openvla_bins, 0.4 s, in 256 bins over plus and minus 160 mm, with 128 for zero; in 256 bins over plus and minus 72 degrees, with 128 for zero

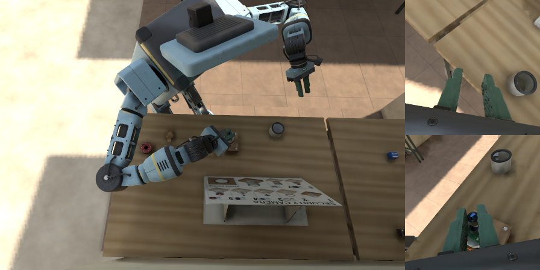R 113 -6 984, 65 -28 70, 63 72 -29, 14. L 440 -185 1038, 35 82 44, -84 49 -24, 28. Base. Camera 1016, 2 -41 -91

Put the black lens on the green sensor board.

126 128 133 128 128 128 23 128 128 128 128 128 128 65 128 128 128
